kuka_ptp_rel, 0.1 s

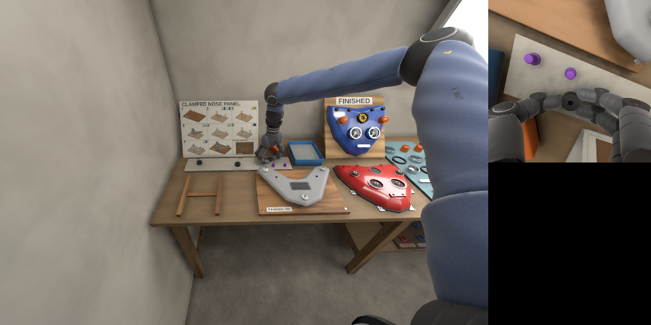R joints 111 35 -126 94 -66 16 47, 831 -274 16, -1 0 -100, -17 99 0, 20, tips 0 -23 158, 15 20 160, -15 20 160. Torso joints 624. Base. Camera 142 -20 600, 76 -13 -64, -17 -99 0

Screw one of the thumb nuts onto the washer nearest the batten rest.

PTP_REL {A1 0.05, A2 0.00, A3 0.04, A4 -0.03, A5 -0.08, A6 0.05, A7 -0.03}
GRIP(4.5)
SET_index({index_x 0.0, index_y -1.3, index_z 0.0})
SET_middle({middle_x 0.0, middle_y -2.1, middle_z -0.5})
